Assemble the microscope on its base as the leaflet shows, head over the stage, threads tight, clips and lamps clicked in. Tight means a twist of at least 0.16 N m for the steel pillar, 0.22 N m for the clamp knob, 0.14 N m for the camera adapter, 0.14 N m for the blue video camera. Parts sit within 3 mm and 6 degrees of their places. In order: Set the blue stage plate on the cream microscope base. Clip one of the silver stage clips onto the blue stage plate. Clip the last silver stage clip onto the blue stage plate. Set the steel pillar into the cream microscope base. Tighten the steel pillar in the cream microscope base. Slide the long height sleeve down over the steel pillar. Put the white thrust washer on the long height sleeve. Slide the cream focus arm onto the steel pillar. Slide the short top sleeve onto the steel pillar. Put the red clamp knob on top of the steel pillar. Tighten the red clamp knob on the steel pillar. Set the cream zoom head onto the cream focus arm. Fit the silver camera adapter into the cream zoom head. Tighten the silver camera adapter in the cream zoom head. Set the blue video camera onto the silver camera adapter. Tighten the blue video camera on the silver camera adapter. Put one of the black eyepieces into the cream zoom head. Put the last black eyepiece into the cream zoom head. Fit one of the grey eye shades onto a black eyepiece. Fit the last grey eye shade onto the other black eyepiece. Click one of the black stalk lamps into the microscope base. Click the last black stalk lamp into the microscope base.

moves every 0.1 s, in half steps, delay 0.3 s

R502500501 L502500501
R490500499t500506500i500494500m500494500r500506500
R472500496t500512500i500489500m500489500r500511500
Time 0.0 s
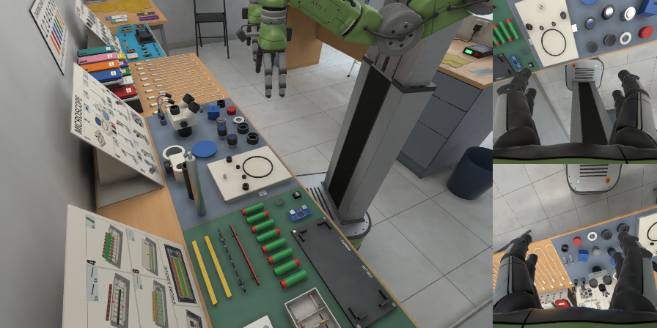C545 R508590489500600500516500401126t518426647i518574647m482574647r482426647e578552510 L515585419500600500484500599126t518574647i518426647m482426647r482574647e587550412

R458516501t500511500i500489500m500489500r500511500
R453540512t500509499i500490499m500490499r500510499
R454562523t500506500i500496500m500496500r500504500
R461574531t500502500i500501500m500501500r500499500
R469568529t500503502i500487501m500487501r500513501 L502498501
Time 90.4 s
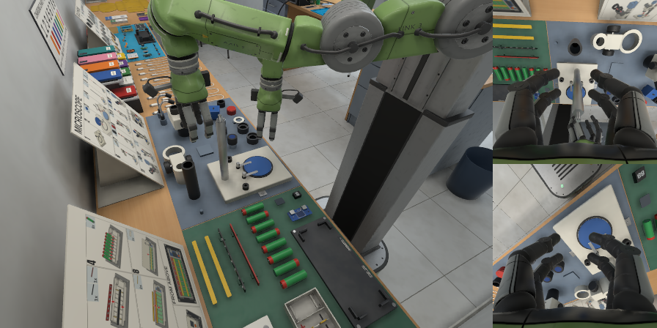C545 R515622409498600499487499401042t519471647i518529647m482529646r482471647e576568458 L468597374502600500457501590046t518531646i518469646m482469647r482531647e544539366

L501546498
L503524499
L503508499
L503502499
hold
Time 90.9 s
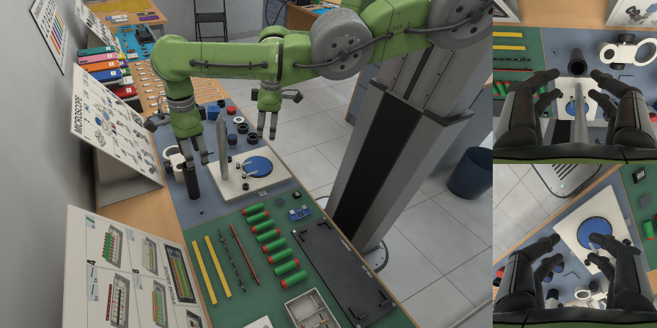C545 R515622409498600499487499401042t519471647i518529647m482529646r482471647e576568458 L465615371501600500457501590046t518531646i518469647m482469647r482531647e540541364

hold
hold
Re497512498 L501510503e499514502
L501522505499502502500e496516502
L501528505
L502524501
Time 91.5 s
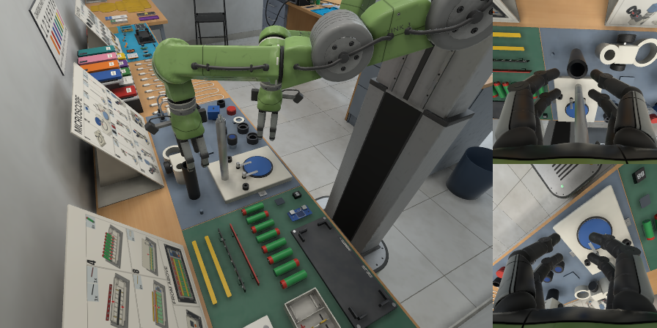C545 R515622409498600499487499401042t519471647i518529647m482529646r482471647e576568458 L465616371500600500457500590046t518531646i518469647m482469647r482531647e541542364

L503518499
hold
hold
Lt500498500i500503500m500503500r500497500
Lt500495500i500505500m500505500r500495500
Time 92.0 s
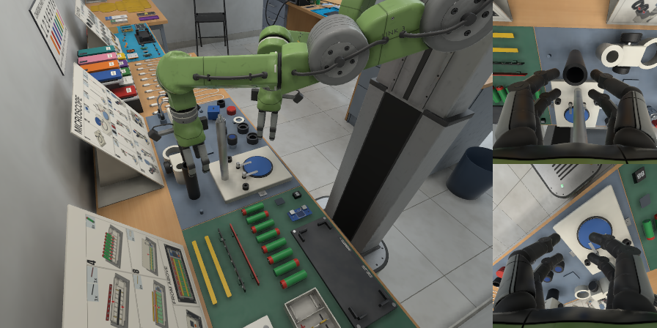C545 R515622409498600499487499401042t519471647i518529647m482529646r482471647e576569458 L464622372500600499457501590046t518531646i518469647m482469647r482531647e540544365

Lm500505500r500495500
Lt500496500i500505500m500505500r500495500
Lt500496500i500505500m500505500r500495500
Lt500496500i500505500m500505500r500495500
Lt500501500i500499500m500505500r500495500
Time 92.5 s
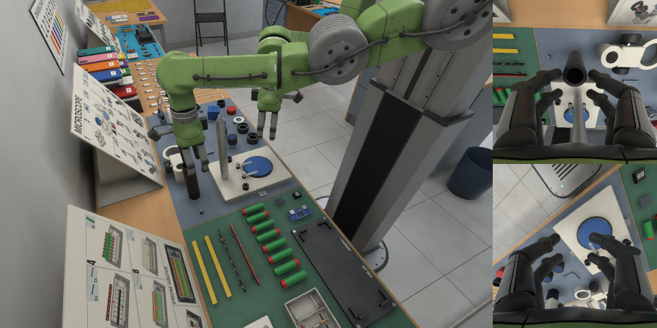C545 R515622409498600499487499401042t519471647i518529647m482529646r482471647e576569458 L464622372500600499457500590038t518527646i518473646m482473647r482527647e540544365

Lt500501500m500505500r500495500
Lm500505500r500495500
Li500501500m500505500r500494500
Li500501500m500505500r500494500
Lm500505500r500494500
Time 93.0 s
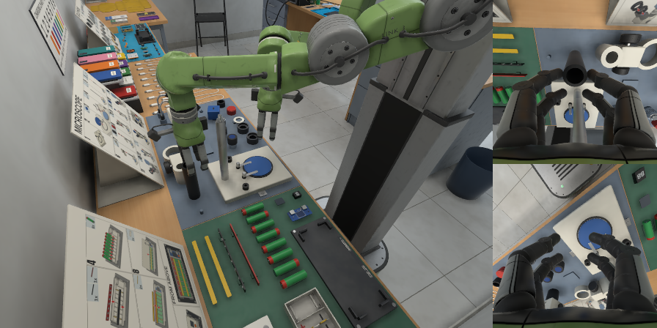C545 R515622409498600499487499401042t519471647i518529647m482529646r482471647e576569458 L464622372500600499457500590035t518525647i518474647m482480647r482520647e540544365

Lm500505500r500494500
Lm500505500r500494500
Lm500505500r500494500
Lm500505500r500494500
Lm500506500
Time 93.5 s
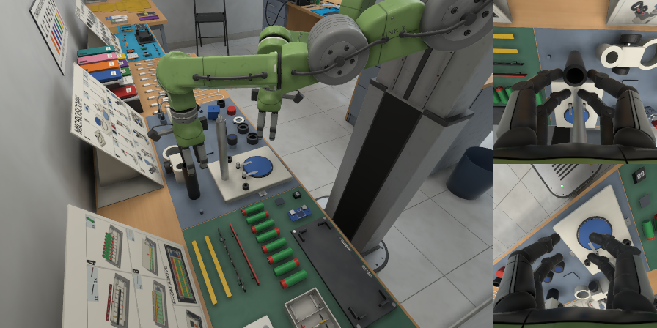C545 R515622409498600499487499401042t519471647i518529647m482529646r482471647e576569458 L464622372500600499457500590035t518526647i518474647m482487647r482512647e540544365

Lt500490497i500514496m500512494r500487493
Lt500480493i500528489m500525485r500475484
Lt500474489i500536483m500533477r500466476
hold
Lt500481493i500527489m500525485r500475485
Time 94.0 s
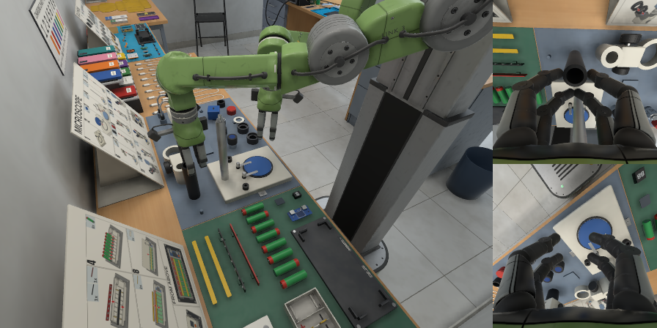C545 R515622409498600499487499401042t519471647i518529647m482529646r482471647e576569458 L464622372500600499457500590032t518524646i518476646m482493647r482505647e540544365

Lt500489497i500517495m500516492r500484492
Li500516495m500515493r500485492
hold
L503494499
L503480499
L503464499
L503450499
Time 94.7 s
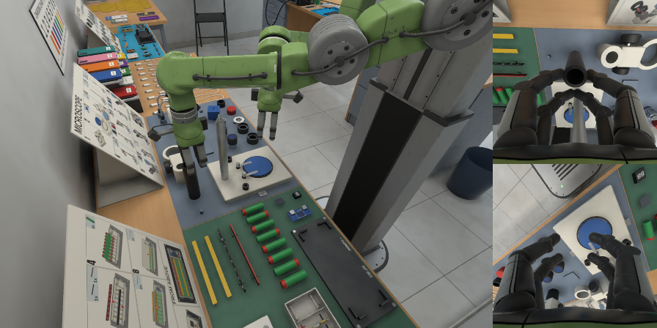C545 R515622409498600499487499401042t519471647i518529647m482529646r482471647e576569458 L464622372500600499457500590030t518523646i518477646m482494646r482504646e540544365

L505440499
L504420500500498500500t500486495i500520493m500519490r500481490
L508404502t500483494i500524491m500522488r500478487
L510392503501496498500t500481492i500527489m500525485r500475484
L513388506499494497500t500478491i500530487m500528482r500472482
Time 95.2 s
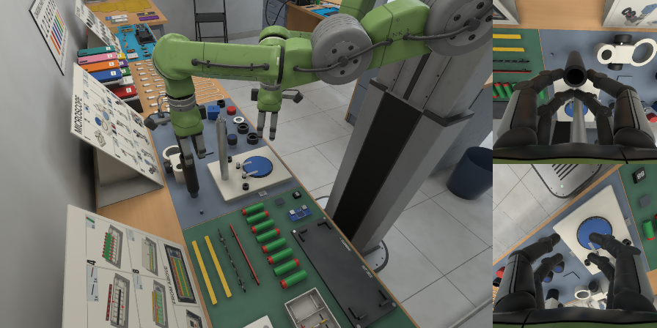C545 R515622409499600499487499401042t519471647i518529647m482529646r482471647e576569458 L464613372499600500457500590030t518523646i518477646m482494646r482504646e542544364

L517388510499494497500t500476490i500533485m500531480r500469480
L522388514499494497500t500476489i500535483m500532478r500468478
L527390517501492498500
Re498502499 L531392521500492500500m500532479e513434510
L539398524499490497500
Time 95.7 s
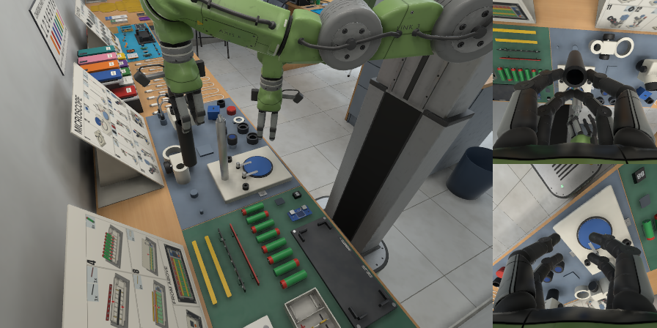C545 R515622409499600499487499401042t519471647i518529647m482529646r482471647e576569458 L467585373499600500454500589029t518522646i518477646m482494646r482504646e543536365

L548402529499488497500
L556418534499484497500
L560436536499484497500
Re498502499 L553474532499484497500e539470509
L541506525499486497500
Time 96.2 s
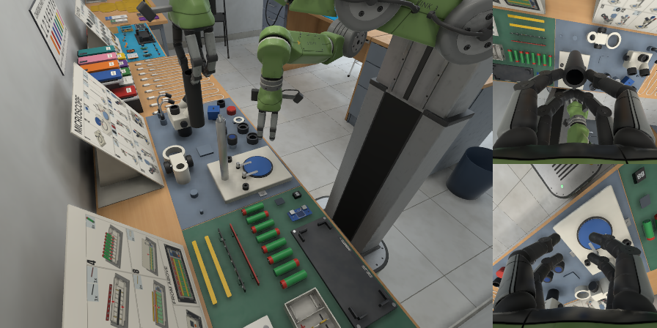C545 R515622409499600499487499401042t519471647i518529647m482529646r482471647e576570458 L475558379499600500446499584028t519522646i518477646m482494646r482504646e548521367

L524528515499490497500
L510530503
L503522499
L503508499
L504500500
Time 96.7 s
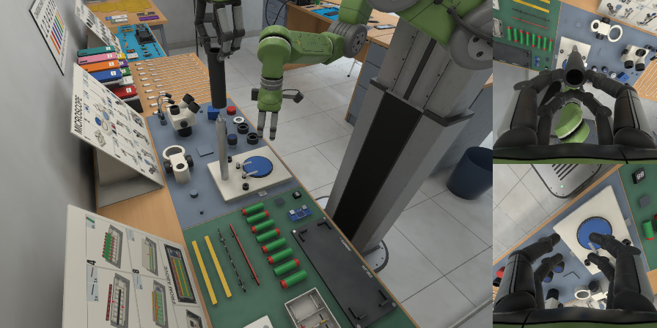C545 R516622409498600499487499401042t519471647i518529647m482529646r482471647e576570458 L486553386499600499436500577028t519522646i518477646m482494646r482504646e557517370

hold
hold
hold
hold
L499510497
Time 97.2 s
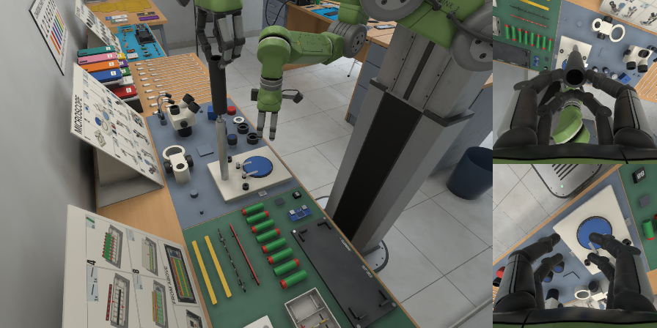C545 R515622409498600499487499401042t519471647i518529647m482529646r482471647e576570458 L487556386500600499435501576028t519522646i518477646m482494646r482504646e557520370

L499522497503500499500
L501530498
Re500502500 L503528499e504516498
L503522499e504512500
L503514499e503510499
